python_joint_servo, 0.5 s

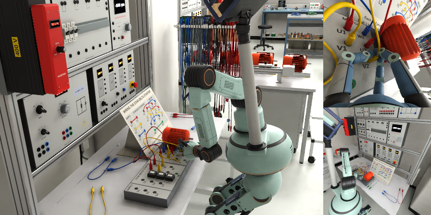R joints -66 53 132 99 -77 88, 263 161 72, 76 -55 -35, -51 -83 21, 8, tips 0 -15 142, 7 -8 145, 10 5 142. Torso joints 219. Base. Camera -184 1589 881, 33 -87 -36, -94 -34 -3
arm.servo_j([-1.144, 0.921, 2.306, 1.724, -1.345, 1.539])
arm.gripper.move(0.008)
arm.move_thumb(0.000, -0.015, 0.142)
arm.move_index(0.007, -0.008, 0.145)
arm.move_middle(0.010, 0.005, 0.142)
torso.move(0.219)
base.move(0.000, 0.000, 0.000)

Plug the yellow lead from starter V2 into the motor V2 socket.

arm.servo_j([-1.150, 0.918, 2.311, 1.734, -1.339, 1.527])
arm.gripper.move(0.022)
arm.move_thumb(0.000, -0.009, 0.138)
arm.move_index(-0.018, -0.010, 0.129)
arm.move_middle(0.018, -0.010, 0.129)
